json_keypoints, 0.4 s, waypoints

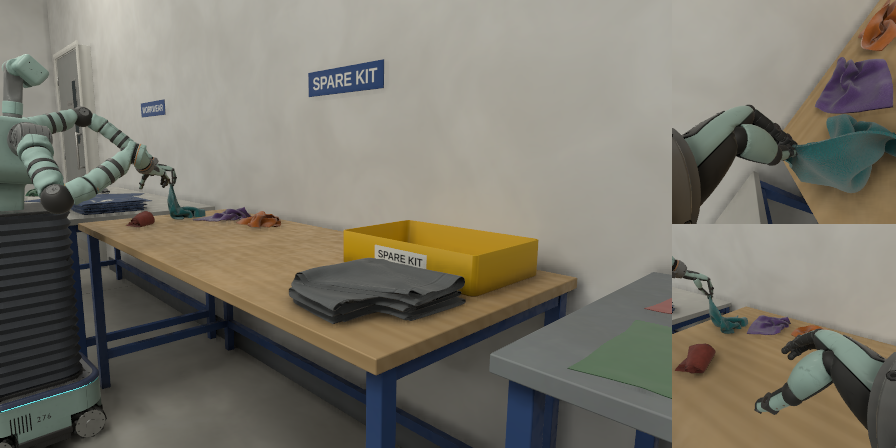R 404 -340 200, 4 64 -77, 100 2 7, 70, tips 12 -2 105, 18 81 105, 4 81 105. L 698 140 162, 25 -8 -97, -92 30 -26, 0, tips 13 -35 104, 18 -41 105, 4 -41 107. Base. Camera -340 -2166 349, 67 72 -16, 73 -68 0
{"right": {"points": [399.2, -416.6, 292.5, 358.8, -340.7, 197.3, 448.8, -338.7, 203.5], "thumb": [12.4, -2.0, 104.6], "index": [18.2, 80.6, 105.0], "middle": [3.6, 81.0, 104.8]}, "left": {"points": [668.2, 149.7, 278.1, 688.7, 143.2, 159.6, 707.1, 137.3, 164.8], "thumb": [13.0, -35.3, 104.3], "index": [18.2, -41.3, 105.3], "middle": [4.1, -41.1, 106.5]}, "base": [0.0, 0.0, 0.000]}

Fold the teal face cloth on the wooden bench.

{"right": {"points": [399.4, -416.4, 292.5, 358.9, -340.5, 197.4, 448.9, -338.5, 203.6], "thumb": [12.5, -2.1, 103.8], "index": [18.2, 80.8, 105.0], "middle": [3.7, 81.2, 104.8]}, "left": {"points": [668.1, 149.5, 277.5, 688.5, 143.4, 159.0, 706.9, 137.5, 164.2], "thumb": [16.9, -64.0, 88.9], "index": [15.2, -22.6, 95.7], "middle": [4.2, -28.7, 99.4]}, "base": [0.2, -0.1, -0.001]}
